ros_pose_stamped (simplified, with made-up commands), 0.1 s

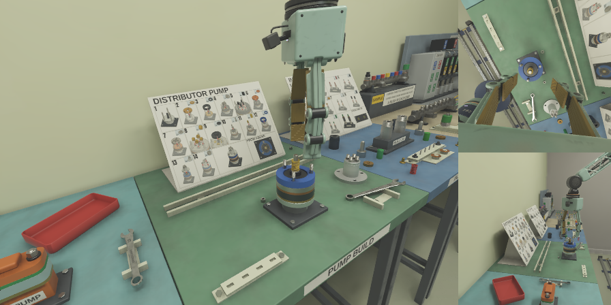R 614 -428 173, 1 -1 -100, 13 -99 1, 98. Base. Camera 695 54 344, 17 -91 -37, -99 -15 -9
pose: {position: {x: 0.6140, y: -0.4285, z: 0.1727}, orientation: {x: 0.998, y: 0.067, z: 0.005, w: 0.004}}
gripper: {position: 0.0976}
base: {forward: 0.0000, left: 0.0000, turn_left: 0.000}

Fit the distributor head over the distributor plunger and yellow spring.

pose: {position: {x: 0.5681, y: -0.4701, z: 0.1853}, orientation: {x: 0.999, y: 0.053, z: 0.001, w: 0.000}}
gripper: {position: 0.0586}
base: {forward: 0.0000, left: 0.0001, turn_left: 0.000}
